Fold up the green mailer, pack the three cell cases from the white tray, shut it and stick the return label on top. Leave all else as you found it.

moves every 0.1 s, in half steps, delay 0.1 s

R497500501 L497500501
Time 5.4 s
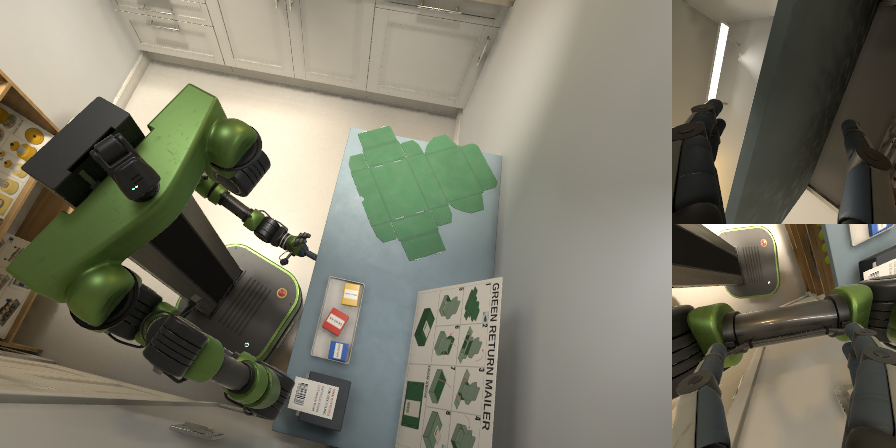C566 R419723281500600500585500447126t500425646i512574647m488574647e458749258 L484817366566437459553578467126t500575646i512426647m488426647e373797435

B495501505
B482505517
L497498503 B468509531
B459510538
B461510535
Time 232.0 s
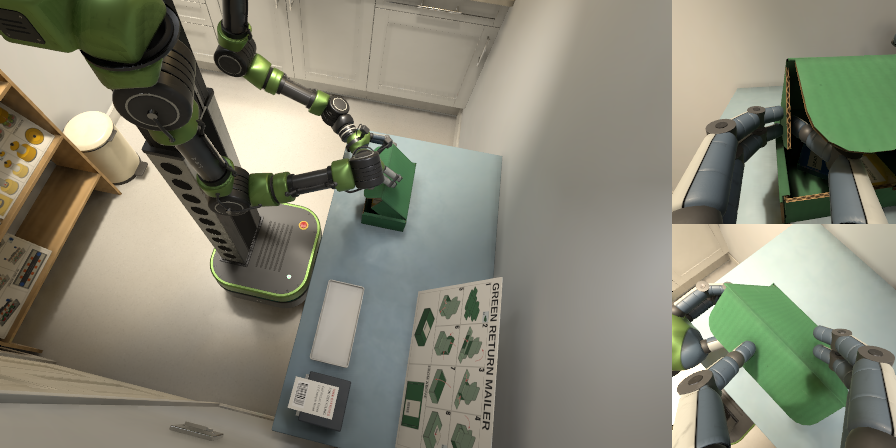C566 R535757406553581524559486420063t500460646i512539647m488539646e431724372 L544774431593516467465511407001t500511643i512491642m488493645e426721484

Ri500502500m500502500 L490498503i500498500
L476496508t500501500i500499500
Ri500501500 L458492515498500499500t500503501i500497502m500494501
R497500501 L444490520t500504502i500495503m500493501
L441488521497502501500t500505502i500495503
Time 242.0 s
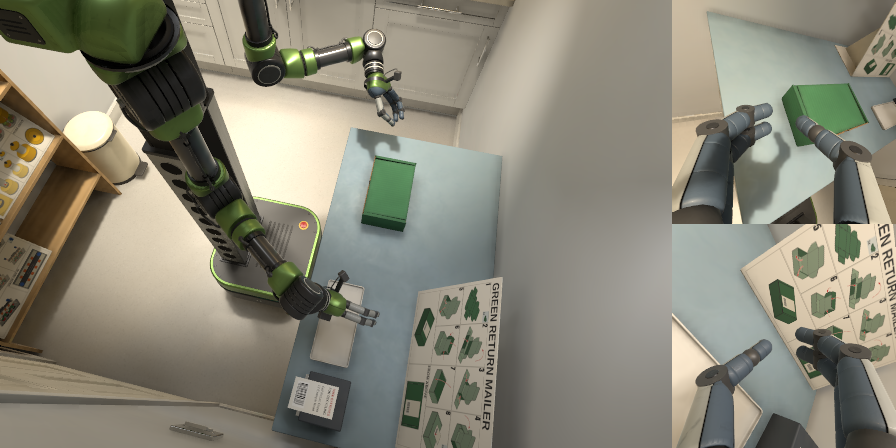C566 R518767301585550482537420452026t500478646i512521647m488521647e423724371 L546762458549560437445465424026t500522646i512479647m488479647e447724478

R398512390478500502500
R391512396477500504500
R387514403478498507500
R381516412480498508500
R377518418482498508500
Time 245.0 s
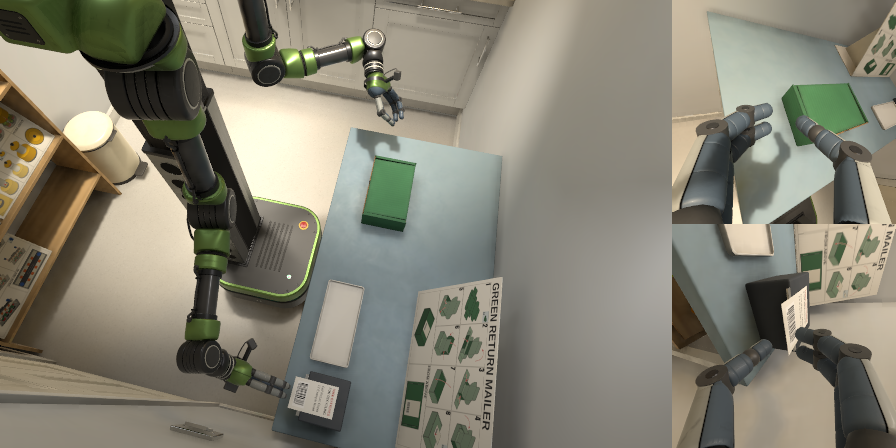C566 R463778260586539468537408487026t500478646i512521647m488521647e423724360 L546762458549560437445465424026t500522646i512479647m488479647e447724478

R542504490496500488500
R530502494497500490500
hold
hold
Rt500504500i500495500m500496500
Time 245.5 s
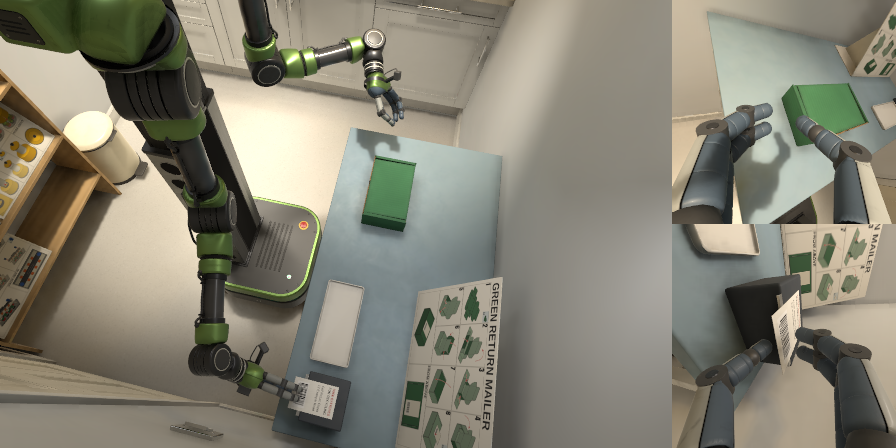C566 R471780258589531467529405489026t500478646i512521647m488521647e423723357 L546762458549560437445465424026t500522646i512479647m488479647e447724478

R499498502t500505500i500494500m500495500
Rt500505500m500495500
Rt500505500i500494500m500495500
Rt500505500i500494500m500495500
R497498501t500505500i500494500m500495500
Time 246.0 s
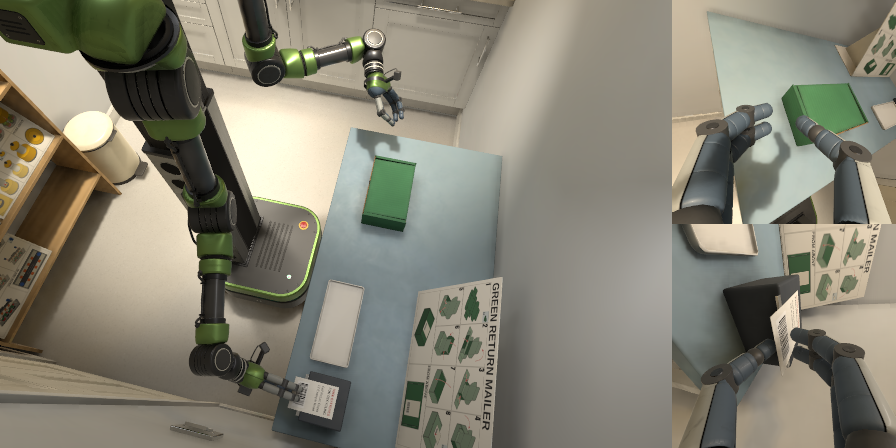C566 R471779258589531467529405489015t500483646i512515647m488516647e424723357 L546762458549560437445466424026t500522646i512479647m488479647e447724478

Rt500505500i500494500m500495500
Rt500505500i500494500m500495500
Rt500505500i500494500m500495500
Rt500505500m500494500
Rt500503499i500496498m500498499
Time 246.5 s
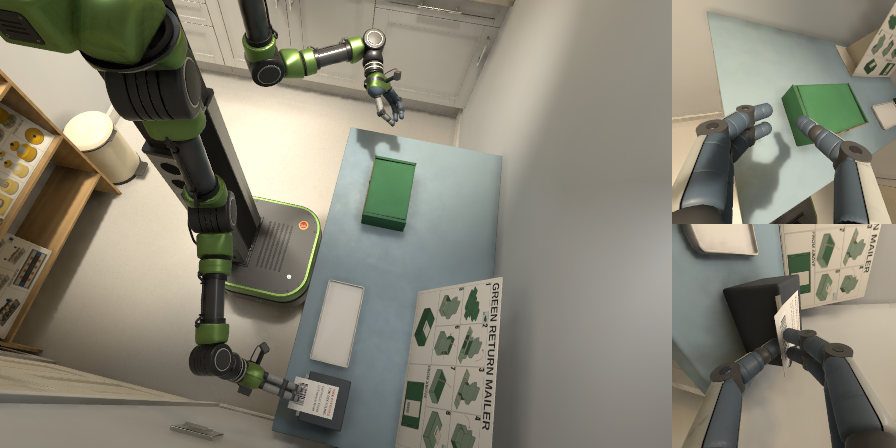C566 R471779258589531467529405489000t500491646i512507647m488509647e424723357 L546762458549560437445466424026t500522646i512479647m488479647e447724478

Rt500508496i500492496m500495497
Rt500514492i500488493m500491494
Rt500514492i500487493m500489495
R497496501t500514492i500486493m500489495
R497484501t500514493
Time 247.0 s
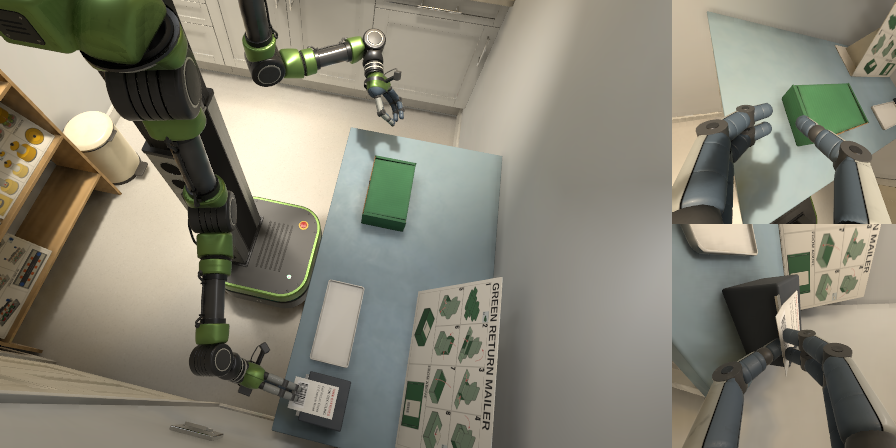C566 R471779258589531467529405489000t500493645i512506647m488507646e424723357 L546762458549560437445465424026t500522646i512479647m488479647e447724478

R499470502
R502458501
R504452500
R506450500
R511450500
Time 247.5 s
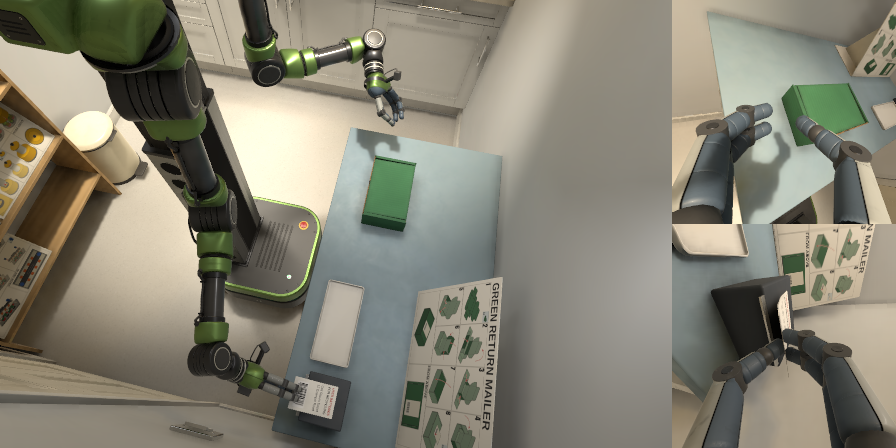C566 R472774257589531467529405489000t500494644i512505646m488507646e424723358 L546762458549560437445466424026t500522646i512479647m488479647e447724478

R518442498 L499500502
R523432496
R518420496
R509416499
R502434501
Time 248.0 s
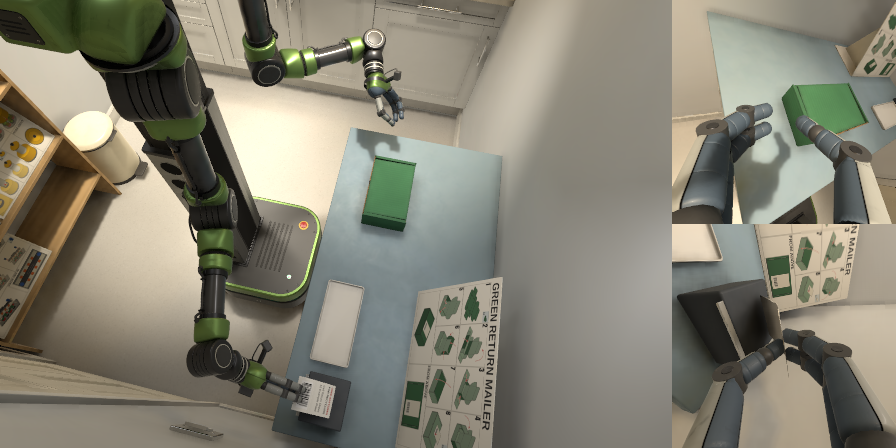C566 R475763257589531467529405489000t500494644i512505646m488507646e424724359 L546762458549560437445465424026t500522646i512479647m488479647e447724478

hold
hold
hold
hold
hold
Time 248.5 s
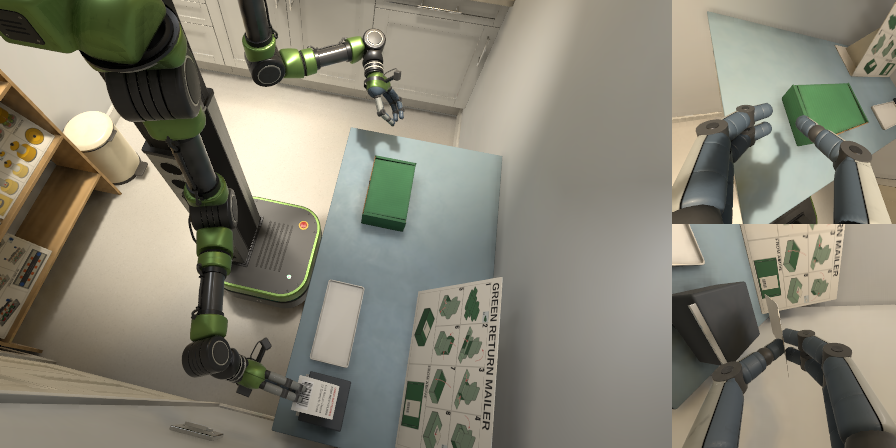C566 R476754256589531467529405489000t500494644i512505646m488507646e424723359 L546762458549560437445465424026t500522646i512479647m488479647e447724478

L507498498507506488500t500496500i500504500m500504500
L517498494513512475500t500496499i500503499m500503499
L525496490519518465500t500488496i500509497m500509497
L528496489522522459500t500497499i500502499m500502499
L526494486523522460500t500492497i500507498m500506498
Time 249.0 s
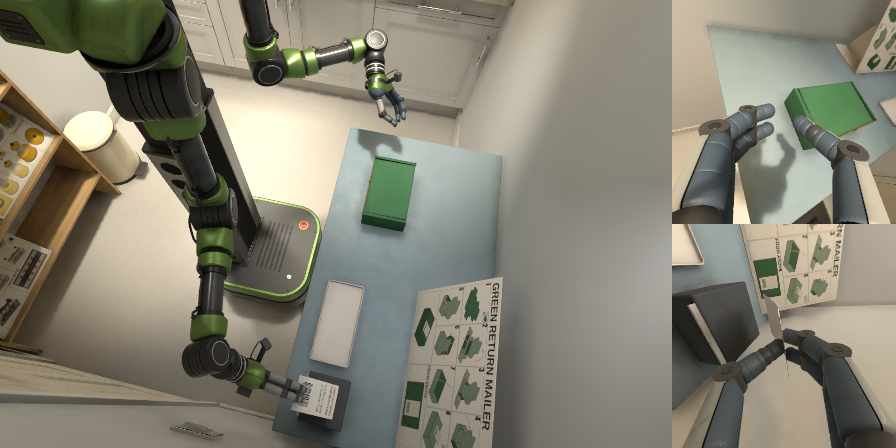C566 R476754256589531467529405489000t500494644i512505646m488507646e424723359 L548762457552559438439475425017t500517644i512483646m488483646e448724479

L524494486523524460500t500504502i500499502m500499502
L521492484522524459500t500499500i500501500m500501500
R504500506 L519492483521526461500t500505503i500497502m500498502
R535508519505500504500 L520492482521526461500
R574516536510498508500 L518492479521528461500t500503501
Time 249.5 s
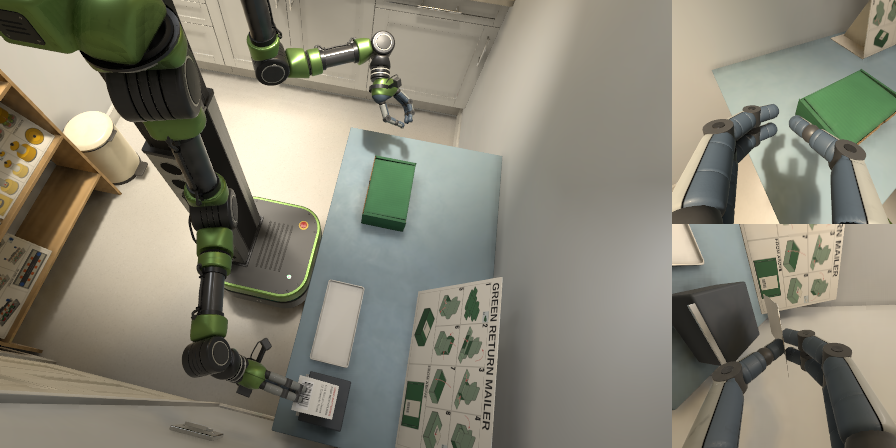C566 R476755256589531467529405489000t500494644i512505646m488507646e424723359 L553761454558553438424506435012t500514644i512486646m488486646e451724479

R605522551513498511500 L516492478521530461500m500499500
R618526562512498513500 L515492478520530463500
R617526571512500513500 L512490479520530463500
R614526578510500512500 L510490478518532464500
R607526584508500514500 L506490477518532464500
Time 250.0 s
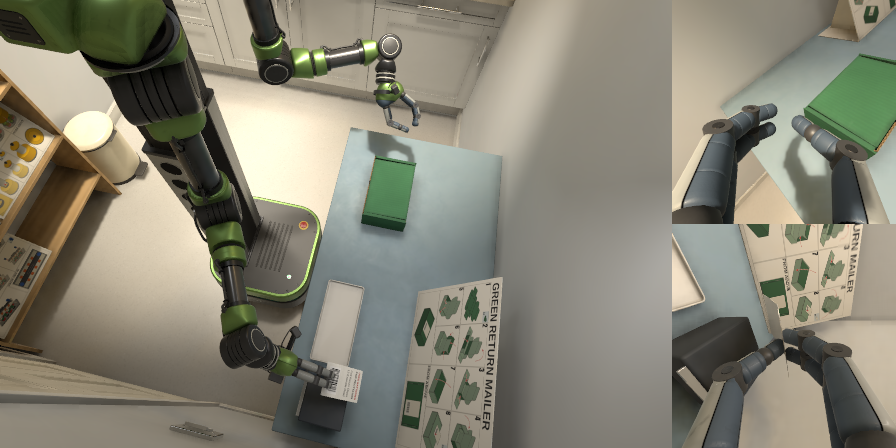C566 R494759266587539470536408483000t500494644i512505646m488507646e426724361 L557759449558547433419534453016t500517645i512484647m488484646e454724480

R605524590508500514500 L505490476518534464500
R601522597506500513500 L503492475519534465500
R598520600504500512500 L503492475519534466500
R591520606502500511500 L503492475519534466500
R587518611500500513500 L501492475518536468500
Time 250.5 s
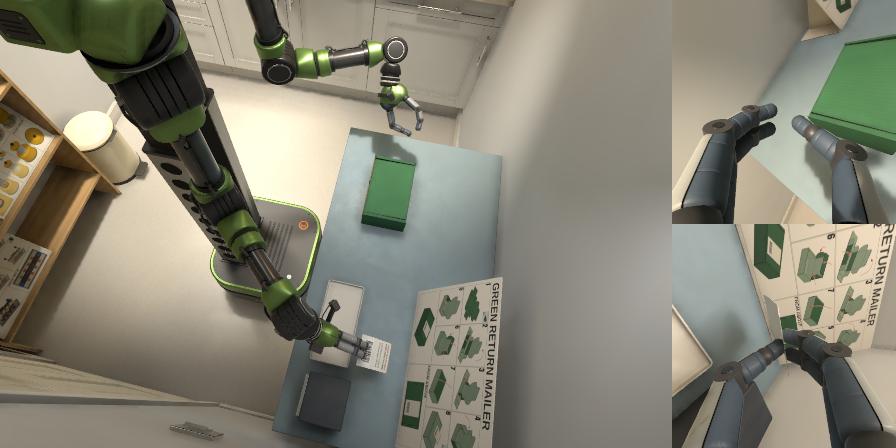C566 R515765283583549472544413478000t500494644i512505646m488507646e427724365 L558757444553542426422559478016t500517645i512484647m488484646e457724480

R579516616498500510500 L498492476518538468500
R573514621497500509500 L496494475518538468500
R567510625495500507500 L494496476515538469500
R561508629493500506500t500512494i500486493 L492496476515538469500
R553504633492500504500 L491496478517540470500
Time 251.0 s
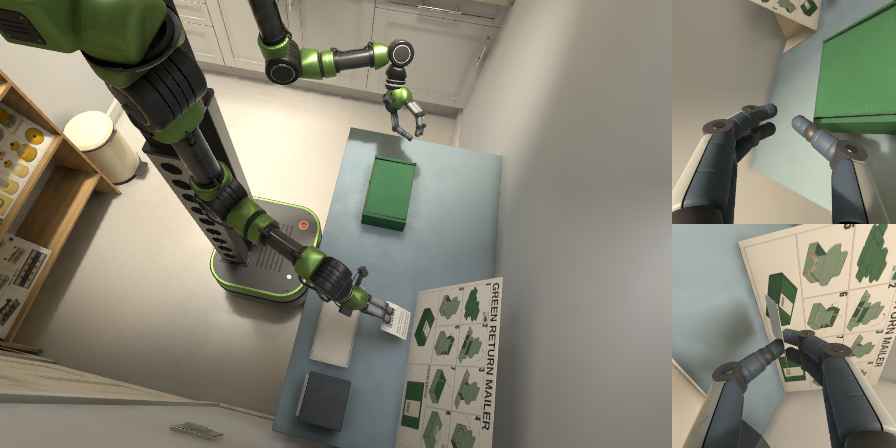C566 R532768306578555471550416479000t500494644i512505646m488507646e426724369 L558756439542541419435576504016t500517645i512484647m488484646e460724479

R548502635492498504500 L491498479517540470500
R541500637491498501500 L489498479519540473500
R534496638490498498500 L488500481518540475500
R525494641491498495500 L487500483518540475500
R518490641492498493500 L487500484518542475500
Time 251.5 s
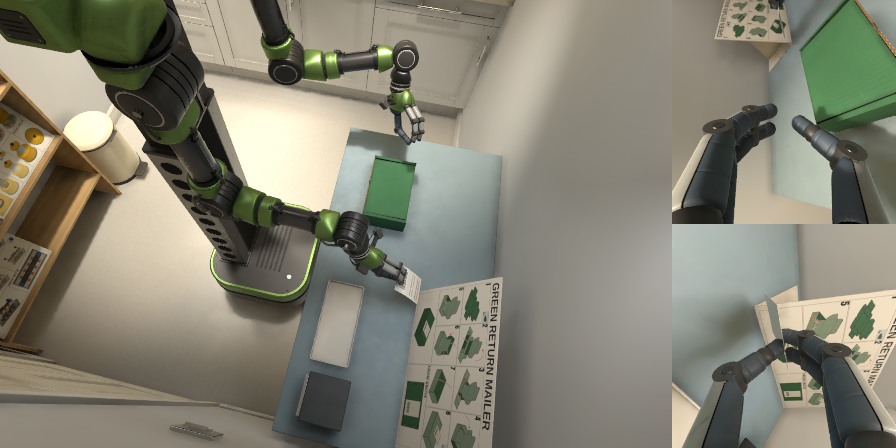C566 R542769332577555467552416484000t500494644i512505646m488507646e424724371 L556756434527544414455584529016t500517645i512484647m488484646e463723478

R510488642493498491500 L486500486518542475500
R503484642492498488500 L486502486518542475500
R495482641492498486500 L487502489517542476500
R489480641494498483500 L487502489519544477500
R479478639496496482500 L486502493518544479500
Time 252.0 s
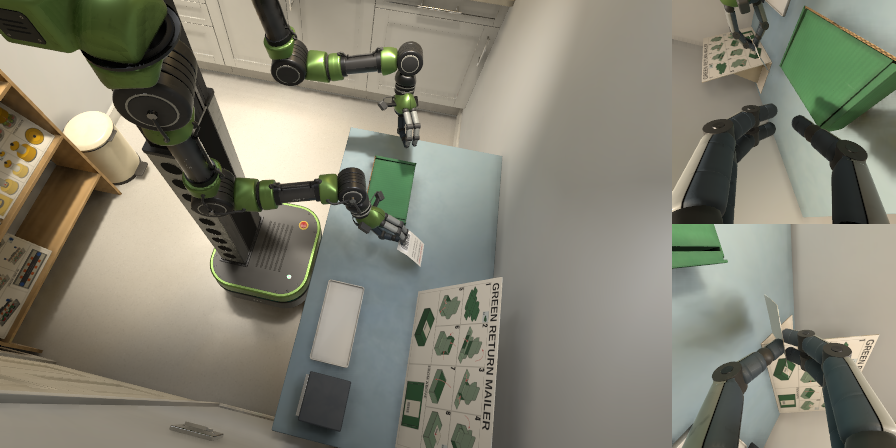C566 R544766360580548464547413489000t500494644i512505646m488507646e421724371 L553757431511551414481585548016t500517645i512484647m488484646e465723477

R473476637499494480500 L486504493520544480500
R465474634499494480500 L486504497520544480500
R460472632501494479500 L486504497520544482500
R452472631502494477500 L487502500520544482500
R449472622504494478500 L489502502519542483500
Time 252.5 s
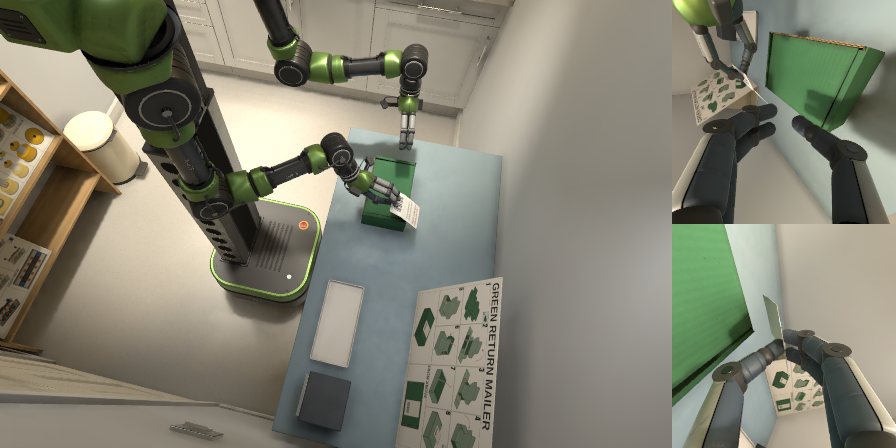C566 R539762387586536465536407492000t500494644i512505646m488507646e419724369 L551758430493561421509579561016t500517645i512484647m488484646e468722476

R459480587504494482500 L490500503515530488500
R476488549 L493500502509518493500
R489494519
hold
hold
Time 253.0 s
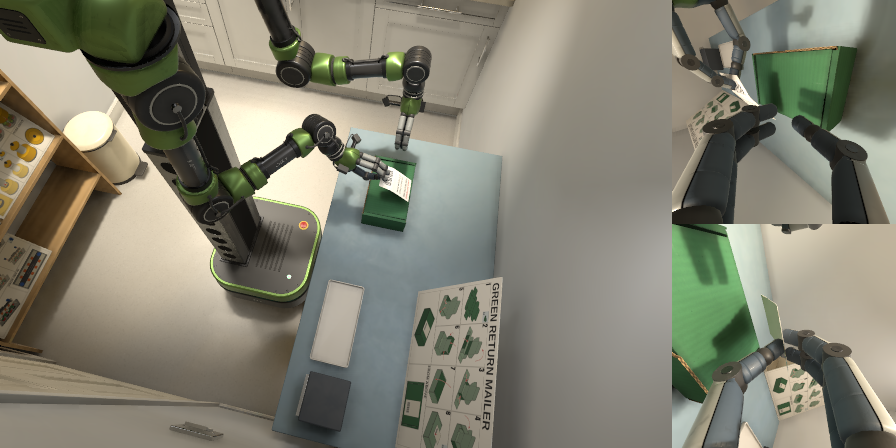C566 R533758403591528468526404491000t500494644i512505646m488507646e418724367 L549759431484569430527572564016t500517645i512484647m488484646e470722475

hold
hold
hold
R496500499
R497500497 L497498497
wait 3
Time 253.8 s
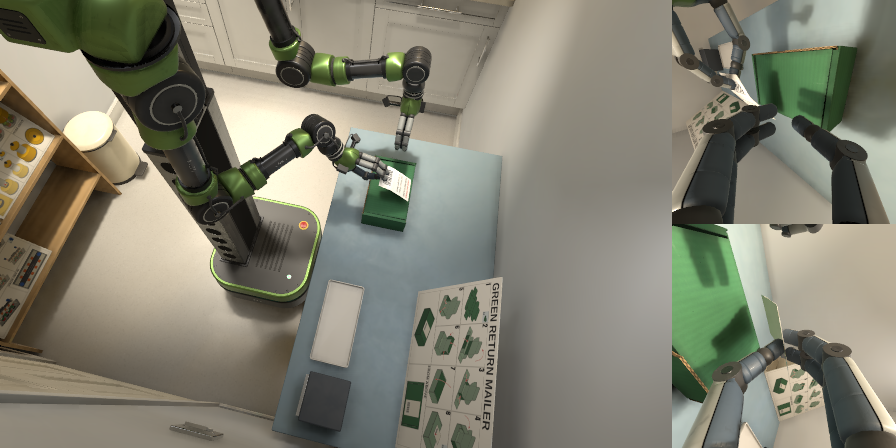C566 R533758403591528469526404491000t500494644i512505646m488507646e418724367 L549759431484569430528572564016t500517645i512484647m488484646e470722475

hold
R498514499501500503500t500519490i500480490m500483492
R500528500t500522487i500478488m500481490
R503542499502502505500m500480490
R501546498502502507500
R491554501505500515500
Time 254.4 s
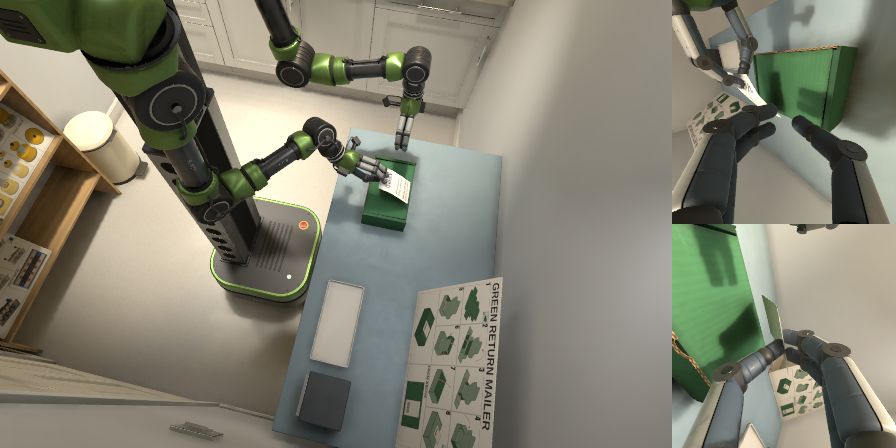C566 R533762403590529469528404490000t500494644i512505646m488506646e418724367 L549759431484569430528572564016t500517645i512484647m488484646e470722475

R480558501508500524500 L498502495
R478554502511500528500 L490516464
R482544502509500527500 L482530427
R487534501510500525500 L474544397
R490528503508500524500 L471548381
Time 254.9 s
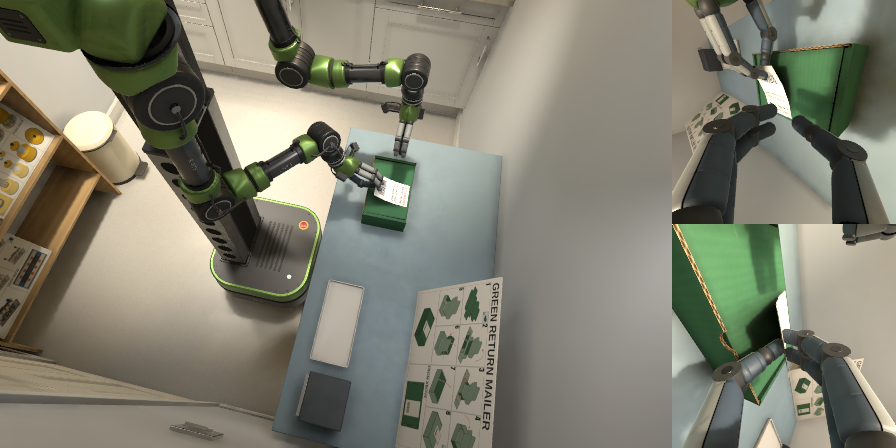C566 R530773403585544470542410486000t500494644i512505646m488506646e419724369 L548762424484569430528572564016t500517645i512484647m488484646e469722474

R493518502506500517500 L471550376
L473550383
L479546411
L486544446
L491540471
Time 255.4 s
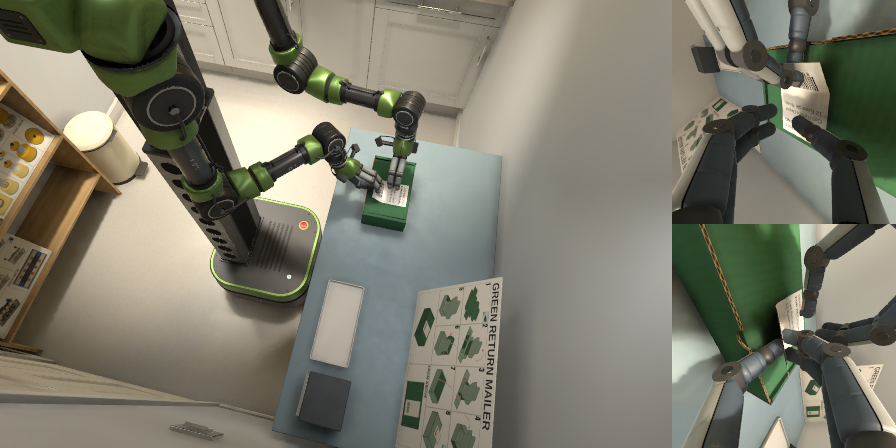C566 R530776404580553472550415483000t500494644i512505646m488506646e421724370 L543772403483569430528571564016t500517645i512484647m488484646e470721469

Rt500517491i500483491m500485493 L493540485
R498496499t500506497i500494497m500495498 L494540487
R500494500t500499500i500501500m500501500 L493540489500502500500
R503490499t500498500i500502500m500502500 L493534491
R503490499t500497500i500504500m500503500 Lt500510505
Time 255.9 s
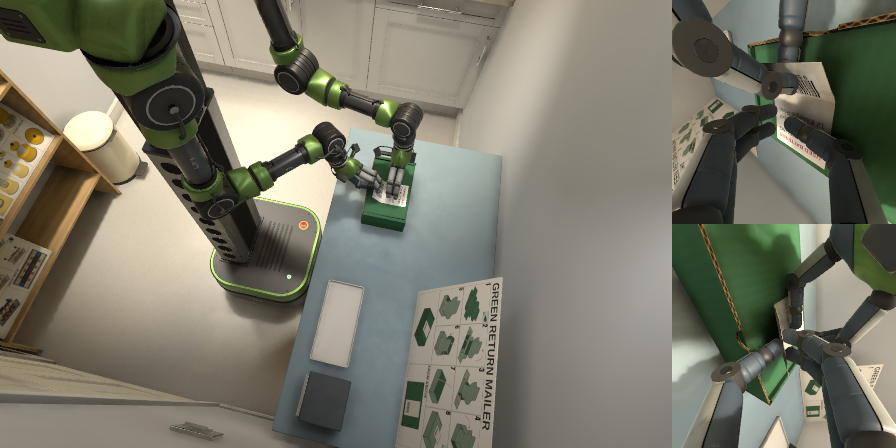C566 R530776404580553472550415483000t500492645i512505646m488507646e421724370 L543778399484569430528572564006t500507641i512484647m488484646e471721467

R503490497t500497500i500505500m500504500 Lt500515507
R503490499t500491500i500510500m500508500 Lt500518508
R496492500t500490500i500509500m500508500 Lt500522508
R486494503t500491500 Lt500524508
R477496504t500494500 Lt500527509
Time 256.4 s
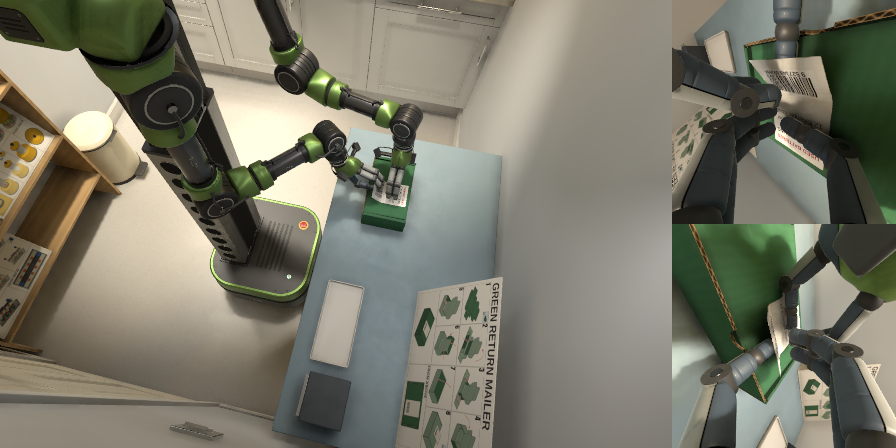C566 R530775404580553472550415483017t500480646i512515646m488515646e421724370 L543778400484570430529571564004t500505641i512484647m488484646e471721467

R468496505 Lt500530509
R452498510t500499499 Lt500532509
R438498513t500501498 Lt500535509
R442498513t500502498 Lt500538509
Lt500539508
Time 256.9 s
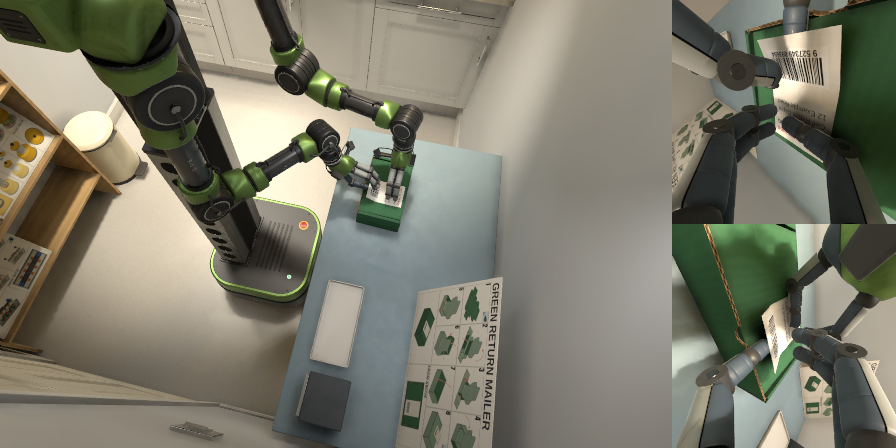C566 R525774405581552472549415483023t500476646i512517646m488517646e419724368 L542778399483570430528571564005t500506642i512484647m488484646e471721467

Rt500504498 Lt500541507
Rt500505498 Lt500543507
Rt500505498
Rt500505498
Rt500505498
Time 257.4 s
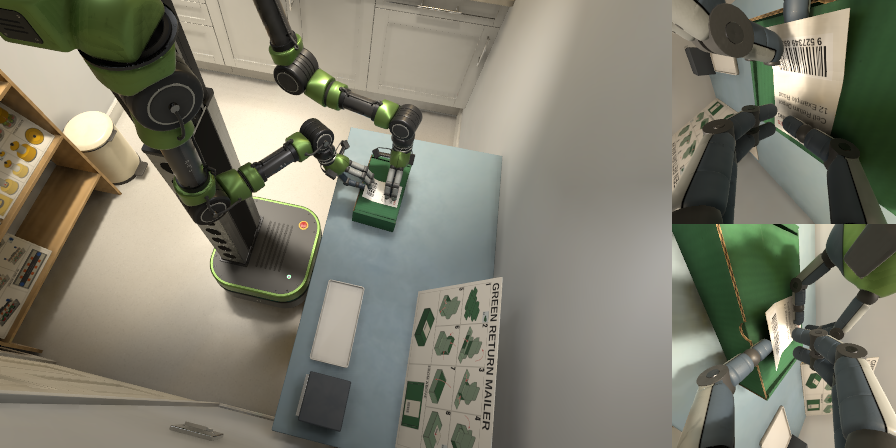C566 R522774405581552472549415483021t500479646i512517646m488517646e417724366 L542778398483569430528572564006t500507642i512484647m488484646e471721467

Rt500505498 L502528501
R494498500t500503499 L499532502
Rt500500501 L499538502
R505502498500500504500 L499540502
R508502496505500517500t500499501 L499540502
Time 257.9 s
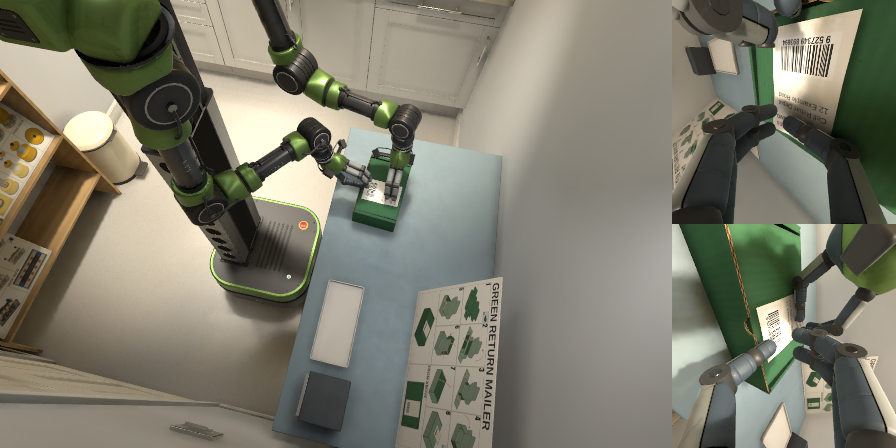C566 R520774406580552472550415483017t500483645i512517646m488517646e416724366 L542778398484569430529572563006t500507642i512484647m488484646e471721467

R510502497510500531500 L499540502
R511502498515500542500
R511502500515500546500
R511502500516500549500
R508502501514500548500
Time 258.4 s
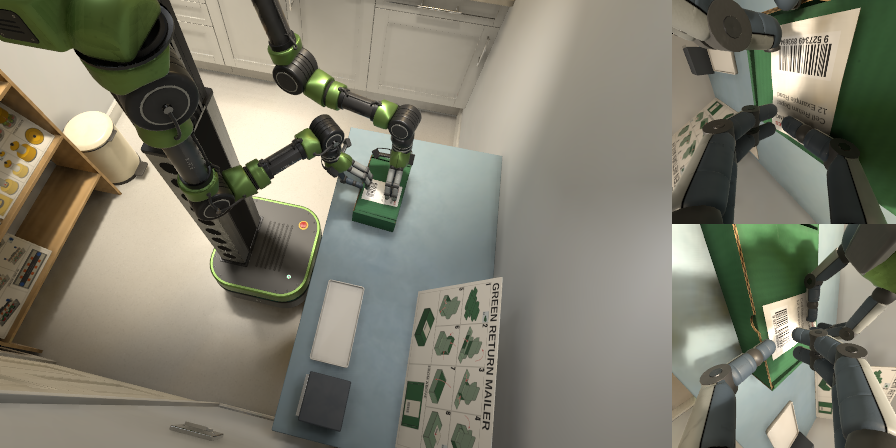C566 R520774406567570476566429477018t500482645i512517646m488517646e420724370 L542778399484570430529571564005t500506641i512484647m488484646e471721467

R502502501512500536500
R497502501508500524500
R495502502505500515500
R495502502503500510500
hold
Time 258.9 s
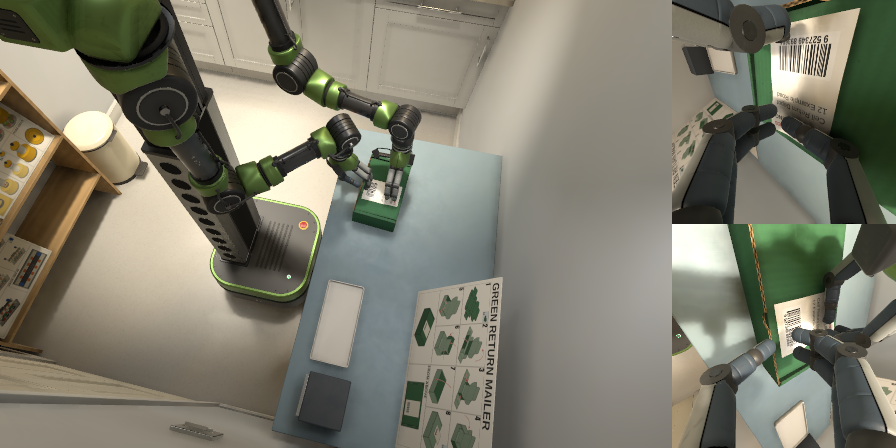C566 R518775406551584482579445473018t500482645i512517646m488517646e427724373 L542778399484570430529571564005t500506641i512484647m488484646e471721466

hold
hold
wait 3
R509504499
R511506498
R514506497
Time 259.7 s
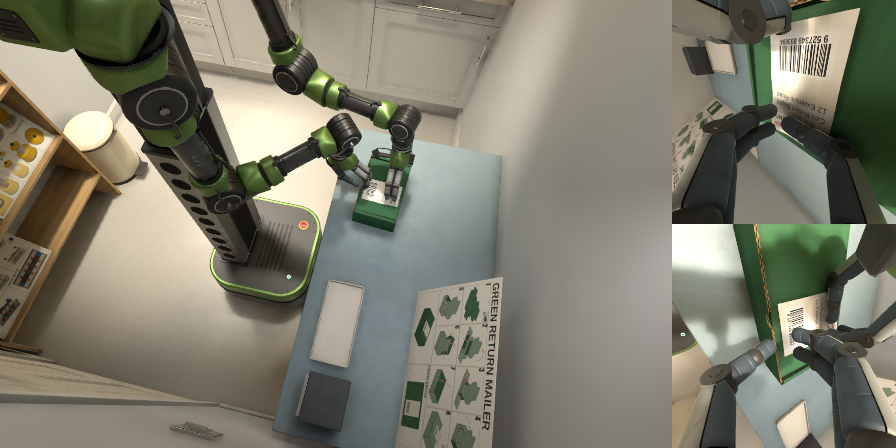C566 R517775406550585482580447473018t500482645i512517646m488517646e428724373 L542778399484570430529571564005t500506641i512484647m488484646e471721466

R514506497
hold
hold
hold
R507502498498502499500 L499536502
R509498499495508490500t500505500i500496500m500496500 L498522499499504504500
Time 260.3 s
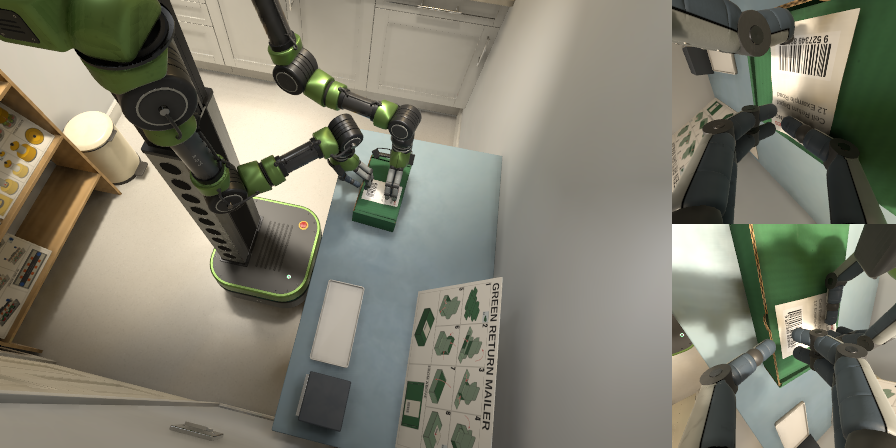C566 R519775406550584482580447473018t500482645i512517646m488517646e428724374 L542778399484570430529571564005t500506641i512484647m488484646e471721466

R511494500491514478500 L498506499499508504500
R513490500486518467500i500496500 L497490497499512504500
R512488502484520462500t500502499m500499500 L497480497499514502500
R510486502482522461500t500506497i500495498m500495498 L505484498
R516488502484522462500t500502500i500499500m500499500 L515496499
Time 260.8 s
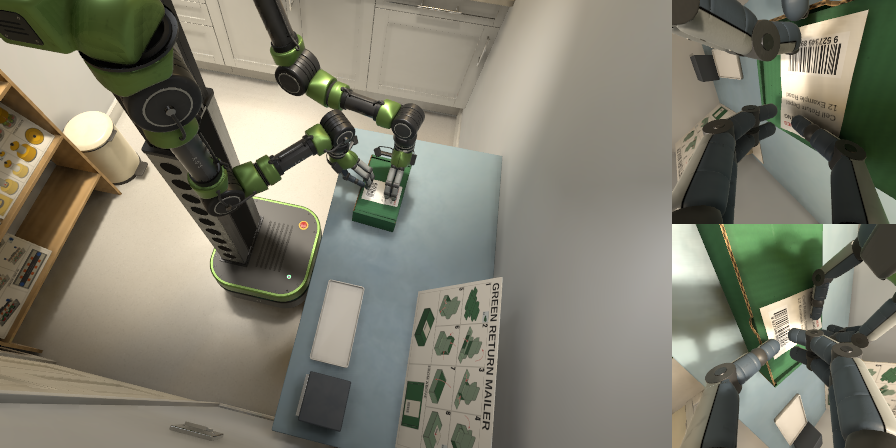C566 R521773406561573470567432470009t500487645i512513646m488513646e426724373 L541775397479569431532572562019t500520647i512484647m488484646e472721466

R550492491489516472500t500504499i500497499m500497499 L517518500
R582500479t500506498i500496499m500496499 L515536501t500524502
R581516477t500497501i500501501m500501501 L510540502t500522502
R556532480 Lt500523502
R530542488 Lt500525503
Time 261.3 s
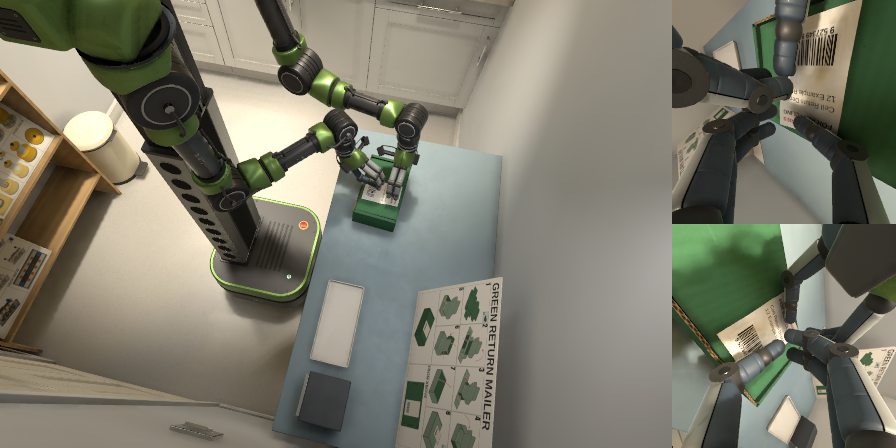C566 R531773403568561460553421470002t500491644i512510646m488510645e429724375 L543775398478569431533572562017t500518646i512484647m488484646e475719465

R515542493
R501532498 L507522494
R487522501 L507522494t500529505
R477518504t500494502 L509522493t500530505
R473514505t500491504 L509522493
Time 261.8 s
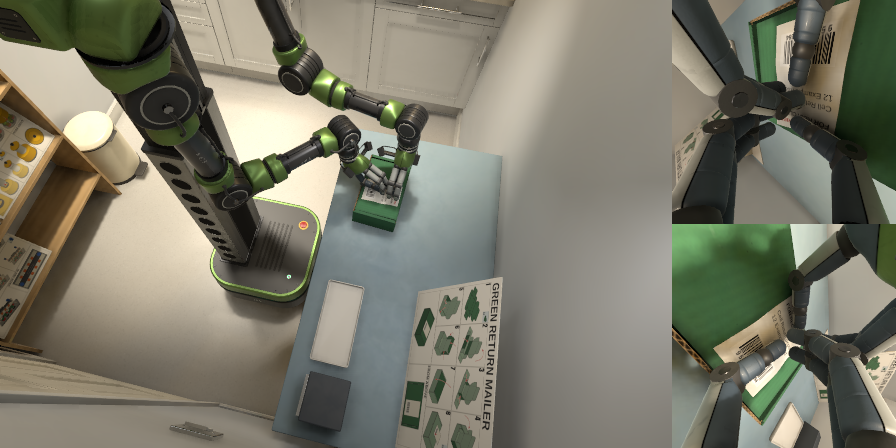C566 R532778403568561460553421469000t500494642i512512647m488512646e431724376 L544776398478570432533571562015t500516644i512484647m488484646e475719465

R470512506t500489504 L509522493
R468512505t500487505 L509522493t500531505
R468512505t500485505 L508522495
R469512503t500485505 L508522495
R476514502t500484505 L508522495
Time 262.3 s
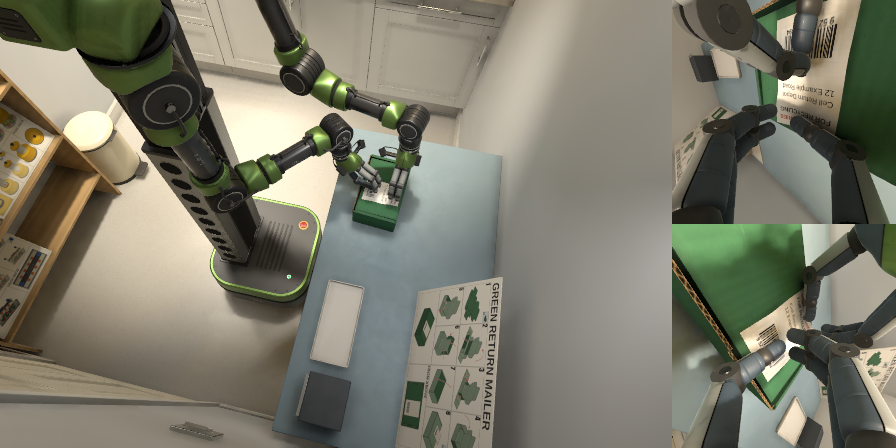C566 R527778405568561460553421469002t500493644i512512647m488512646e428724374 L545776397478570432533571562014t500515644i512484647m488484646e476719464

R484514498t500483505
Rt500482504
Rt500482504
Rt500481504
Rt500480504
R494516493t500480504
R503516491t500479504
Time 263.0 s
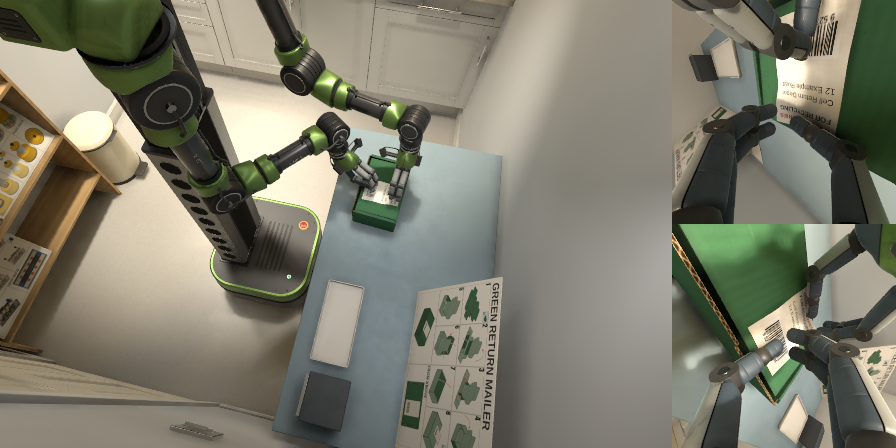C566 R525777406568561461553421469004t500490644i512512647m488512646e426724373 L545776397478570432533571562014t500515644i512484647m488484646e476719464

R513516488
R523518485t500479504
R530516483t500479505
R527506484
R518494485t500480505 Lt500530505
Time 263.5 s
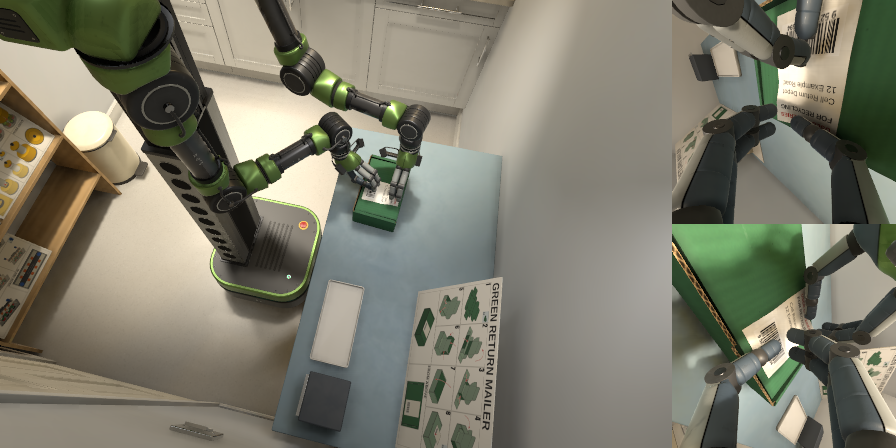C566 R527777405568562461553422469007t500487644i512512647m488512646e428724374 L545776397479570431533571562015t500516645i512484647m488484646e477719464

R512482490t500482505
R507476492
R505482493t500490503
Rt500496501
R501496496t500502500
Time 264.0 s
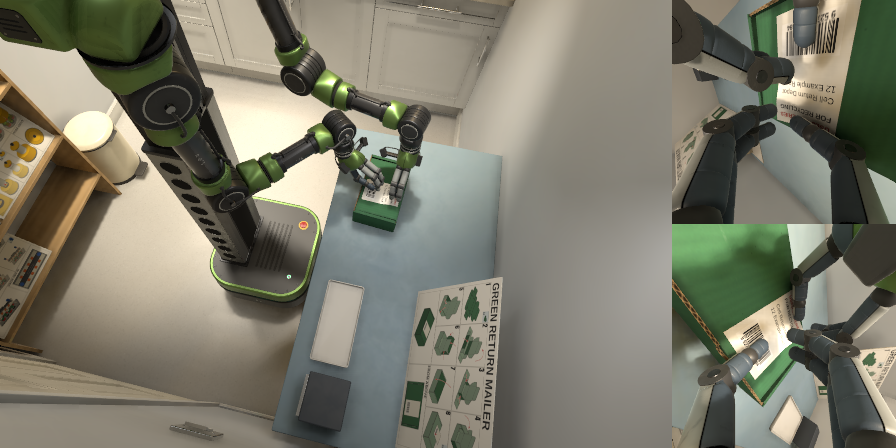C566 R529773404568562461554421469023t500472649i512512647m488512646e428724374 L545776397478570432533571562014t500515645i512484647m488484646e476719464

Rt500510498
Rt500514497 Lt500532505
Rt500512496
R503502499t500508497
hold
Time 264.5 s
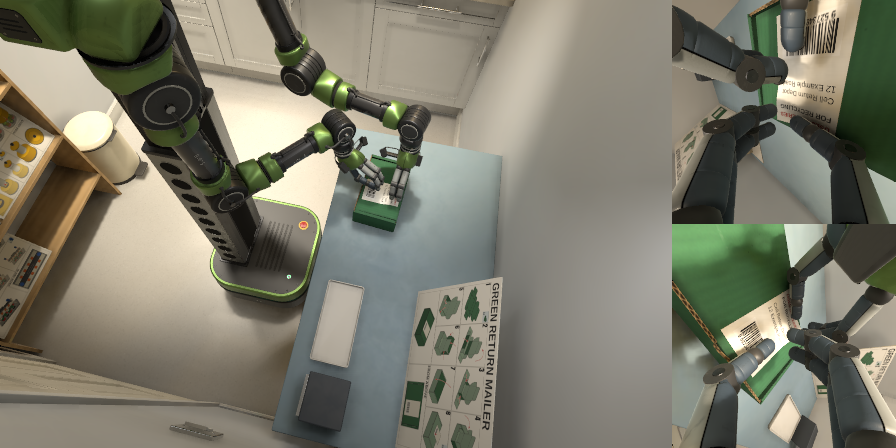C566 R529772404568561460553421470012t500483647i512512647m488512646e428724374 L545776397478570432533571562014t500515645i512484647m488484646e476719464

R501502498
R499502497
Lt500533505
hold
hold
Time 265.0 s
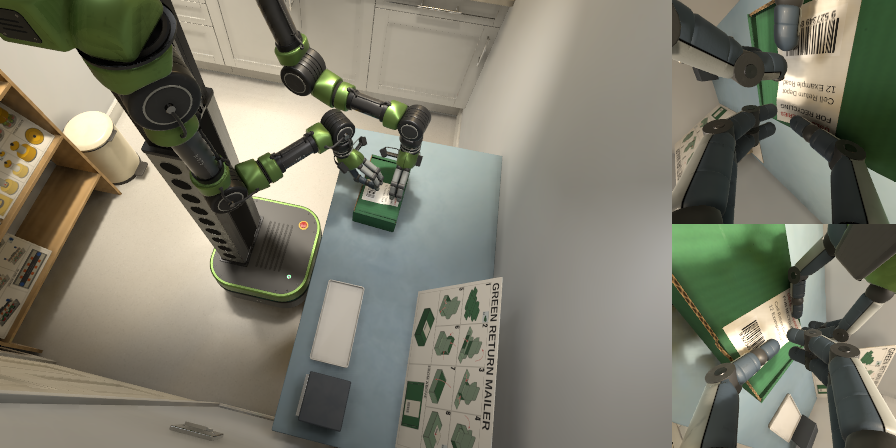C566 R528772404568561460553421470008t500487645i512512647m488512646e428724374 L545776397478570432533571562014t500515645i512484647m488484646e476719464

hold
R506482460t500491500i500509500m500509500 L501506498
R506462421t500483500i500518500m500517500 L501490498t500533504
R501444387t500476500i500524500m500524500 L501476498t500533504
R492438378t500473500i500528500m500527500 L502466507t500534501i500496499m500496500
R483432379500502500500t500473500i500528500m500529500 L499458542t500537498i500488500m500488501
